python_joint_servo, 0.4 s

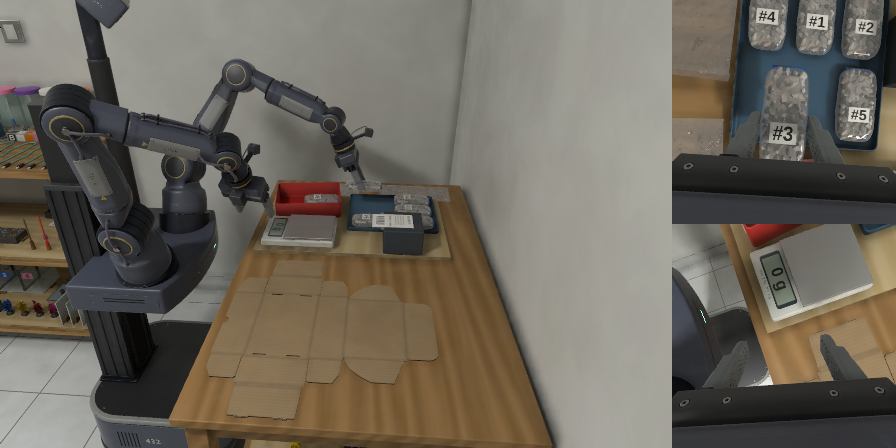R joints 0 2 17 118 5 52 -62, 358 -87 162, 12 45 -88, 97 -26 0, 80. L joints -6 34 -7 79 -23 44 11, 627 239 105, 41 1 -91, 1 -100 0, 51. Torso joints 367. Base. Camera 659 -1196 741, -7 87 -48, 100 8 0
right.servo_j([-0.005, 0.030, 0.292, 2.057, 0.094, 0.904, -1.089])
right.gripper.move(0.080)
left.servo_j([-0.112, 0.598, -0.116, 1.387, -0.397, 0.770, 0.193])
left.gripper.move(0.051)
torso.move(0.367)
base.move(0.000, 0.000, 0.000)

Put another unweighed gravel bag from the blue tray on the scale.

right.servo_j([-0.005, 0.030, 0.292, 2.057, 0.094, 0.903, -1.090])
left.servo_j([-0.351, 0.510, -0.186, 1.632, -0.499, 0.705, 0.470])
left.gripper.move(0.048)
